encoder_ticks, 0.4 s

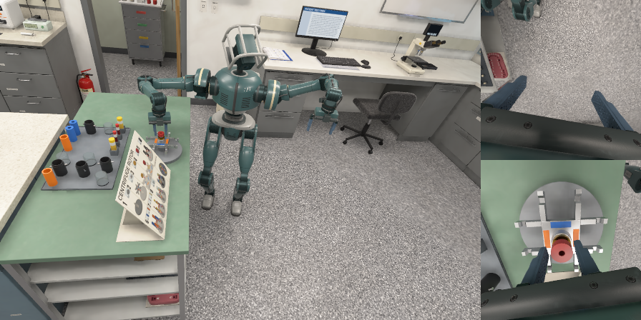R joints 75 77 -64 114 -88 102 -164, 386 -368 135, 0 0 -100, -36 93 0, 44. L joints 11 115 4 100 117 -101 11, 335 473 285, 0 0 -100, 0 100 0, 110. Torso joints 380. Base. Camera 1546 64 1034, -76 1 -65, -9 99 13
2902,2919,1321,3342,1042,3210,178,44,2177,3355,2093,3182,3382,903,2170,110,380,0,0,2048

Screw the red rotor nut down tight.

2902,2919,1321,3342,1042,3209,179,20,2176,3356,2094,3182,3382,904,2170,110,380,0,0,2048
